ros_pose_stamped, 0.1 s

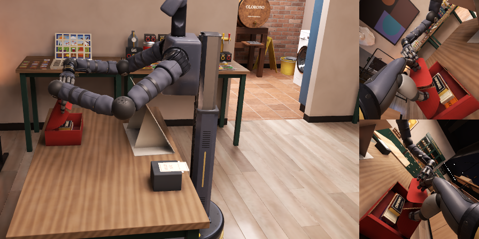R 594 -38 194, 9 55 -83, -23 82 52, 74, tips 15 1 124, 24 90 125, 7 90 125, -10 41 66, -22 39 60. L 577 129 193, 16 -44 -88, 6 90 -44, 73, tips 15 -3 124, 24 -90 126, 6 -92 125, -10 -41 66, -21 -39 60. Base. Camera 198 1906 790, -9 -93 -35, -100 7 5
right_pose: {position: {x: 0.5938, y: -0.0384, z: 0.1936}, orientation: {x: -0.097, y: 0.952, z: 0.282, w: 0.077}}
right_gripper: {position: 0.0738}
right_thumb: {thumb_x: 0.0150, thumb_y: 0.0013, thumb_z: 0.1245}
right_index: {index_x: 0.0236, index_y: 0.0899, index_z: 0.1255}
right_middle: {middle_x: 0.0068, middle_y: 0.0905, middle_z: 0.1252}
right_ring: {ring_x: -0.0099, ring_y: 0.0406, ring_z: 0.0658}
right_little: {little_x: -0.0215, little_y: 0.0387, little_z: 0.0597}
left_pose: {position: {x: 0.5770, y: 0.1290, z: 0.1925}, orientation: {x: 0.011, y: 0.970, z: -0.226, w: 0.084}}
left_gripper: {position: 0.0730}
left_thumb: {thumb_x: 0.0152, thumb_y: -0.0032, thumb_z: 0.1242}
left_index: {index_x: 0.0237, index_y: -0.0904, index_z: 0.1256}
left_middle: {middle_x: 0.0064, middle_y: -0.0920, middle_z: 0.1252}
left_ring: {ring_x: -0.0103, ring_y: -0.0407, ring_z: 0.0659}
left_little: {little_x: -0.0215, little_y: -0.0392, little_z: 0.0597}
base: {forward: 0.0000, left: 0.0000, turn_left: 0.000}

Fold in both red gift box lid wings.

right_pose: {position: {x: 0.5955, y: -0.0370, z: 0.1944}, orientation: {x: -0.093, y: 0.953, z: 0.280, w: 0.076}}
right_gripper: {position: 0.0716}
right_thumb: {thumb_x: 0.0151, thumb_y: 0.0040, thumb_z: 0.1244}
right_index: {index_x: 0.0235, index_y: 0.0901, index_z: 0.1255}
right_middle: {middle_x: 0.0068, middle_y: 0.0907, middle_z: 0.1252}
right_ring: {ring_x: -0.0099, ring_y: 0.0406, ring_z: 0.0657}
right_little: {little_x: -0.0213, little_y: 0.0386, little_z: 0.0596}
left_pose: {position: {x: 0.5787, y: 0.1279, z: 0.1925}, orientation: {x: 0.007, y: 0.971, z: -0.224, w: 0.083}}
left_gripper: {position: 0.0578}
left_thumb: {thumb_x: 0.0152, thumb_y: -0.0084, thumb_z: 0.1244}
left_index: {index_x: 0.0236, index_y: -0.0906, index_z: 0.1255}
left_middle: {middle_x: 0.0056, middle_y: -0.0886, middle_z: 0.1253}
left_ring: {ring_x: -0.0103, ring_y: -0.0407, ring_z: 0.0660}
left_little: {little_x: -0.0211, little_y: -0.0393, little_z: 0.0601}
